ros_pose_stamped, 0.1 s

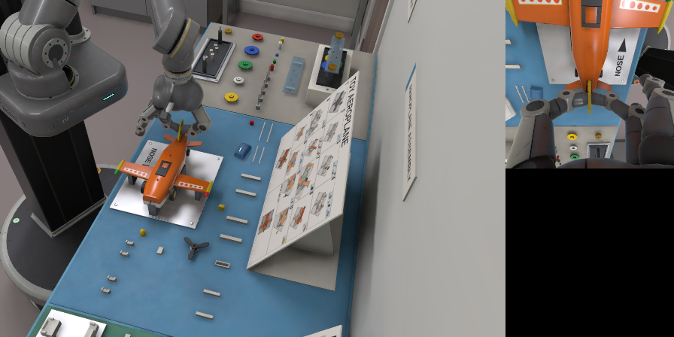R 369 152 90, -5 3 -100, -90 -44 3, 0, tips 0 -13 157, 30 94 176, 0 9 159, -30 94 176. Base. Camera 1006 -385 887, -40 53 -75, 75 66 7
pose: {position: {x: 0.3687, y: 0.1524, z: 0.0895}, orientation: {x: -0.849, y: 0.528, z: 0.029, w: 0.000}}
gripper: {position: 0.0000}
thumb: {thumb_x: 0.0000, thumb_y: -0.0125, thumb_z: 0.1568}
index: {index_x: 0.0303, index_y: 0.0944, index_z: 0.1762}
middle: {middle_x: 0.0000, middle_y: 0.0088, middle_z: 0.1591}
ring: {ring_x: -0.0303, ring_y: 0.0943, ring_z: 0.1762}
base: {forward: 0.0000, left: 0.0000, turn_left: 0.000}

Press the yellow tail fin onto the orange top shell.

pose: {position: {x: 0.3694, y: 0.1512, z: 0.0889}, orientation: {x: -0.849, y: 0.528, z: 0.030, w: 0.001}}
gripper: {position: 0.0024}
thumb: {thumb_x: 0.0000, thumb_y: -0.0155, thumb_z: 0.1568}
index: {index_x: 0.0303, index_y: 0.0949, index_z: 0.1765}
middle: {middle_x: 0.0000, middle_y: 0.0118, middle_z: 0.1591}
ring: {ring_x: -0.0303, ring_y: 0.0953, ring_z: 0.1762}
base: {forward: -0.0001, left: 0.0000, turn_left: 0.000}
